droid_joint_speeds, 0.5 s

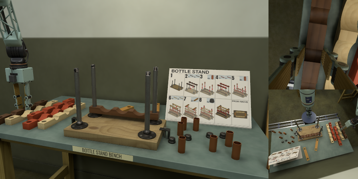R joints -33 67 75 0 37 32, 819 506 29, 0 0 -100, 1 -100 0, 43. Torso joints 238. Base. Camera -90 -447 412, 93 28 -23, 29 -96 0

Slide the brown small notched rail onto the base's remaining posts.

[0.00, -0.04, 0.02, 0.00, 0.02, 0.00, 0.84, 0.000, 0.000, 0.000, 0.000]
